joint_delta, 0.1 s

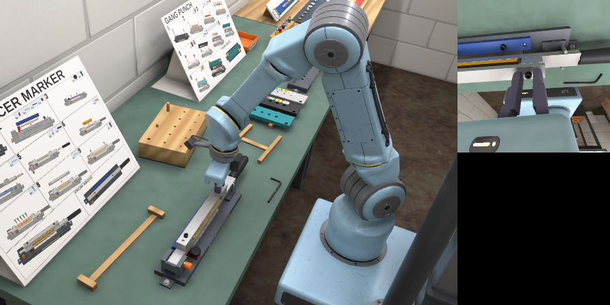R joints -42 21 -36 134 15 36 149, 403 70 946, 0 0 -100, 15 -99 0, 16. Torso joints 519. Base. Camera 85 862 1717, 28 -73 -62, -90 -42 9

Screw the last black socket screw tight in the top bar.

R552490565494455493322500 B500500500
